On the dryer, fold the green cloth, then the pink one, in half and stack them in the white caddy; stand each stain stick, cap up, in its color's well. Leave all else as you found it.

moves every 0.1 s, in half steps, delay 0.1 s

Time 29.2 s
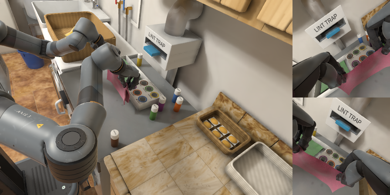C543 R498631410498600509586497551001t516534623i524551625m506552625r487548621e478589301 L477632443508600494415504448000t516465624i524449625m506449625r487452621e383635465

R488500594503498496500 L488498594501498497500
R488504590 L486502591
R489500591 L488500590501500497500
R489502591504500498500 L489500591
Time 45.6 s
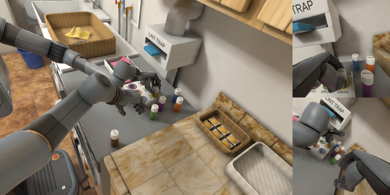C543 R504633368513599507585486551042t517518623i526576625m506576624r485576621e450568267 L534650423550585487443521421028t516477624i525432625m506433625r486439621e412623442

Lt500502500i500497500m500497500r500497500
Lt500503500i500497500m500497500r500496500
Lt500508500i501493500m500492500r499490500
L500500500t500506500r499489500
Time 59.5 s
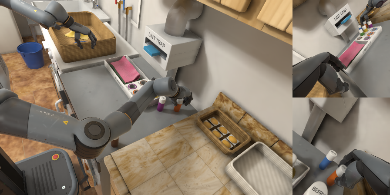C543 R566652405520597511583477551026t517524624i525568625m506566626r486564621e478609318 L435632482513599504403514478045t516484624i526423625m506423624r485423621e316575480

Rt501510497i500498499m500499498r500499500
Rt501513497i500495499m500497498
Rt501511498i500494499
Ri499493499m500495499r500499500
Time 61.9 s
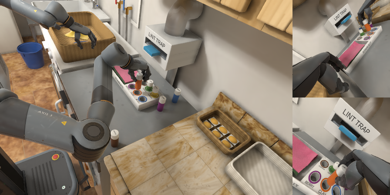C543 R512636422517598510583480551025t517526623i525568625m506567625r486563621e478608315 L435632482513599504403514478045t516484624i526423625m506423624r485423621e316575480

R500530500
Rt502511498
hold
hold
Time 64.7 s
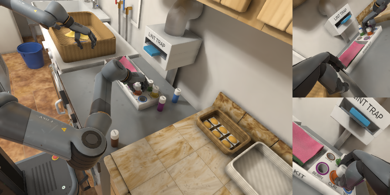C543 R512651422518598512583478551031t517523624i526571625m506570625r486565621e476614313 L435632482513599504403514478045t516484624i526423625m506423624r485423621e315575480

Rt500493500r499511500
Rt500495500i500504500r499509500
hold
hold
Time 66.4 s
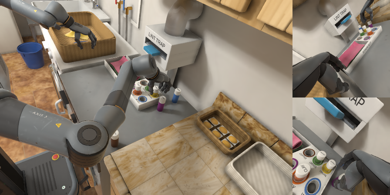C543 R539640407502600502579497561044t517517624i526577625m506577625r485577621e479600309 L435632482513599504403514478045t516484624i526423625m506423624r485423621e316575480

R528504484
R511500494
R502500499
hold
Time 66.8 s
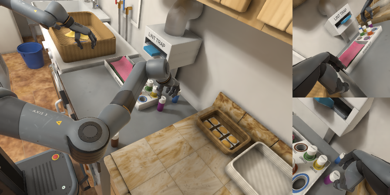C543 R544640404500600500578500563044t517517624i526577625m506577625r485577621e480600310 L435632482513599504403514478045t516484624i526423625m506423624r485423621e316575480

hold
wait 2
R498502501
hold
hold
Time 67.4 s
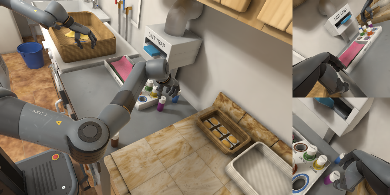C543 R544640404500600500578500563044t517517624i526577625m506577625r485577621e480600310 L435632482513599504403514478045t516484624i526423625m506423624r485423621e316575480

hold
R499522498498500501500
R499546498
R501554497
R501548497499500498500
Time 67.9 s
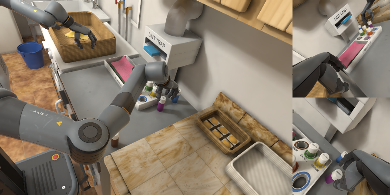C543 R544647404500600499578501563044t517517624i526577625m506577625r485577621e479603311 L435632482513599504403514478045t516484624i526423625m506423624r485423621e316575480

R500528500
hold
R500500500
hold
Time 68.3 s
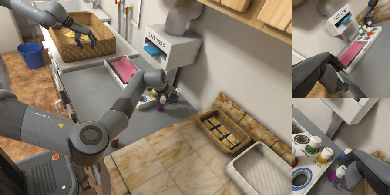C543 R544652404501600499578500563044t517517624i526577625m506577625r485577621e479605311 L435632482513599504403514478045t516484624i526423625m506423624r485423621e316575480

Rt500505500i500496500m500496500r500497500
Rt500511500i499491500m500491500r501491500
Rt500514500i499487500m500487500r501488500
Rt500512500i499488500m500488500r501488500
Rt500503499i500497499m500499499r501494500
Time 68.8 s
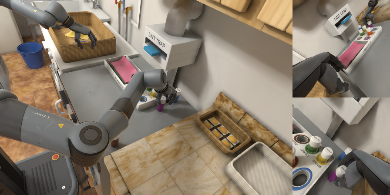C543 R544652404501600499578500563026t516526624i525569626m506567625r486567621e479605311 L435632482513599504403514478045t516484624i526423625m506423624r485423621e316575480

Rt501508497i500496498m500501498
Rt502509497
Rt502510498i500494499m500498500
R500494500i499493499m500497500r500498500
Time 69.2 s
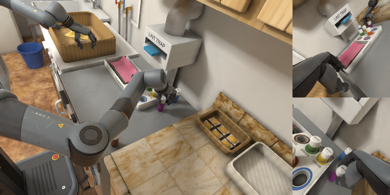C543 R544652404500600499578500563025t516527623i526569625m506568624r486563621e479605311 L435632482513599504403513478045t516484624i526423625m506423624r485423621e316575480

R500476500i499492498
R497452499
R481436494
R461432486e499466467
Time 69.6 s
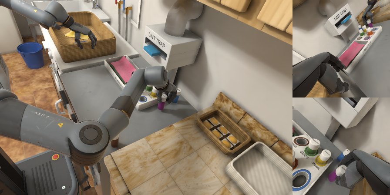C543 R543645404501600499578500563025t517527624i525569625m506567625r486561621e479601309 L435632482513599504403513478045t516484624i526423625m506423624r485423621e315575480

R432452477t501510497
R408480471t501512497i499492498m500497499
R398496472i499491498
R397498479
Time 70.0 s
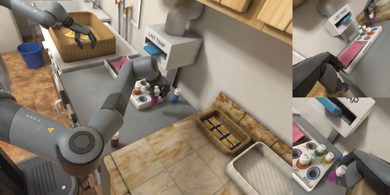C543 R528637399501600499578500563024t516527623i526569625m506567625r486561621e476598297 L435632482513599503403513478045t516484624i526423625m506423624r485423621e316575480

R400496507
R405496538
R420496568499498503500e519514551
R439494588e526516577
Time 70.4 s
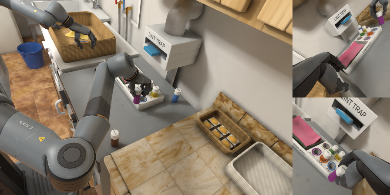C543 R507637402501600499578500563024t516527623i525569625m506567625r486561621e476599299 L435632481513599504403514478045t516484624i526423625m506423624r485423621e316575480

R464494600e525518597
R483496603e520514604
R511498596e513506595
R531504583e506502582
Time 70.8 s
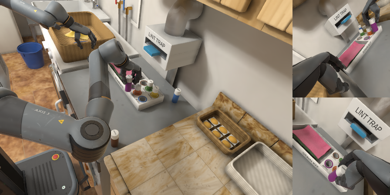C543 R500635423500600498577501563024t516527623i525569625m506567625r486561621e480602320 L435632482513599504403514478045t516484624i526423625m506423624r485423621e315575480

R531518556
R519530528
R509520509
Rt503510498i499492498
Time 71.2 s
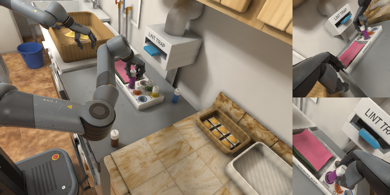C543 R505640434500600498577501563024t516527623i525569625m506567625r486561621e480603328 L435632482513599504403513478045t516484624i526423625m506423624r485423621e315575480

Rt502508498i499493498m500498499
hold
R500502500
R501504497504500498500
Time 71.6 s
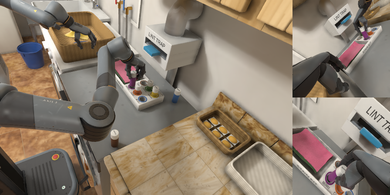C543 R505640434500600499577501563025t517526623i525569625m506567624r486561621e480604328 L435632482513599504403514478045t516484624i526423625m506423624r485423621e315575480

R501506497
R499512498
R497520499502500499500
R500530500
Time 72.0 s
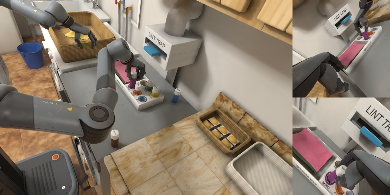C543 R505642434501600500577499563025t517526623i525569625m506567624r486561621e480605327 L435632482513599504403514478045t516484624i526423625m506423624r485423621e316575480

R500534500
R500530500
R500524500
R500518500
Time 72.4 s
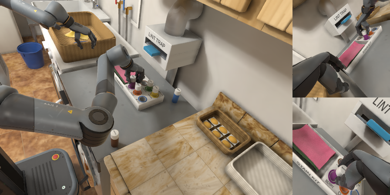C543 R506649434502600501577498563025t517526623i525569625m506567624r486561621e479608327 L435632482513599504403513478045t516484624i526423625m506423624r485423621e316575480

R499514498
hold
hold
hold
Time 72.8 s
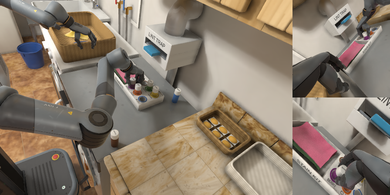C543 R506651434502600501577498563025t517526623i526569624m506567624r486561621e479609326 L435632482513599504403514478045t516484624i526423625m506423624r485423621e315575480

Rt501504499i500497499m500499500
Rt500501500i500499500m500499500
Rt500499500i500501500m500501500r500501500
Rt500498500i500502500m500502500r500502500
R500500500t500498500i500502500m500503500r500503500
Rt500497500i500503500m500503500r500504500
Rt500492500i501507500m500508500r499510500
Rt500493500i501506500r499513500
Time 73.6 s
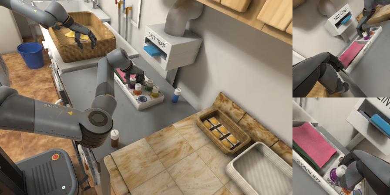C543 R506651434502600501577498563032t517523624i526572625m506570625r486565621e479609326 L435632482513599504403514478045t516484624i526423625m506423624r485423621e315575480

Ri500503500
Rm500502500
hold
hold
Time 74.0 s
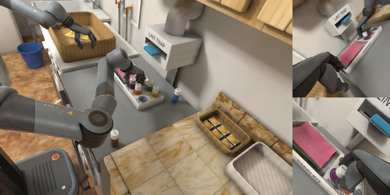C543 R506651434502600501577498563044t517517623i526577625m506577625r485577621e479609326 L435632482513599504403514478045t516484624i526423625m506423624r485423621e315575480

R500488500
R500466500
R501450484501502497500
R505446457503504494500e507474456
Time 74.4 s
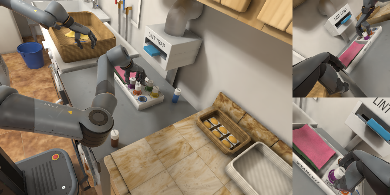C543 R506645433502600501578497563044t517516623i526577625m506577625r485577621e479607325 L435632482513599503403513478045t516484624i526423625m506423624r485423621e315575480

R516456431507506487500e501478428
R531476412510508484500e490490406
R544492407511510483500e481496402
R556496413513510482500e476494405
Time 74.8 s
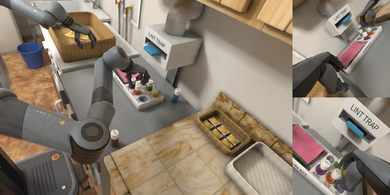C543 R512639416514599508580484558044t517516623i526577625m506577625r485577621e478604307 L435632481513599504403514478045t516484624i526423625m506423624r485423621e316575480

R569496433511508483500e479494434
R585498463509506486500e490498472
R597498495506506490500e503502510
R599500521503504494500e514504540
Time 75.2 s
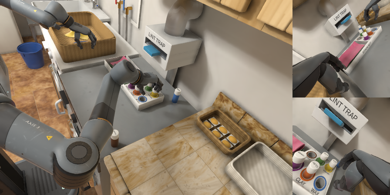C543 R530638407524596514581472552044t517516623i526577625m506577625r485577621e475604299 L435632481513599504403514478045t516484624i526423625m506423624r485423621e316575480

R598500537503502496500
R596500543
R594500542503502496500
R593500540
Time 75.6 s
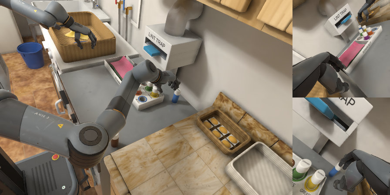C543 R551638415526595515581470550044t517516623i526577625m506577625r485577621e479605314 L435632482513599504403514478045t516484624i526423625m506423624r485423621e315575480

R581500535503502496500
R559498528
R534498518501500497500
R514498509
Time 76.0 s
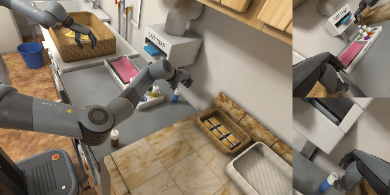C543 R565637421528595516581468550044t517516623i526577625m506577625r485577621e480604327 L435632482513599504403513478045t516484624i526423625m506423624r485423621e315575480

hold
hold
hold
R500518500
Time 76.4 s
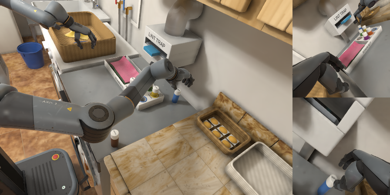C543 R565637421528595516581468550044t517516623i526577625m506577625r485577621e480604327 L435632482513599504403514478045t516484624i526423625m506423624r485423621e316575480

R502536499e496510502
R500550500e495516503
R500552500e494522505
R500550500e492524506
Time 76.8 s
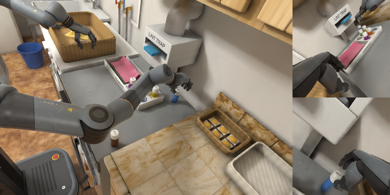C543 R566647421528595516581468549044t517516623i526577625m506577625r485577621e479607328 L435632482513599504403514478045t516484624i526423625m506423624r485423621e316575480

R500536500e494518505
R500520500e495510503
Re496506502
hold
